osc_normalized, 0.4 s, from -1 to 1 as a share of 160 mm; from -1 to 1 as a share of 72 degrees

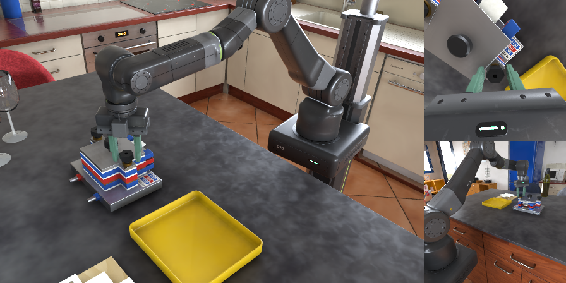R 725 -189 118, 0 0 -100, -65 76 0, 42. Base. Camera 1164 431 628, -66 -54 -53, -65 76 4

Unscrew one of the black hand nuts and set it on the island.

[0.000, 0.000, 0.002, 0.001, 0.001, -0.028, 1.00, 0.000, 0.000, 0.000]
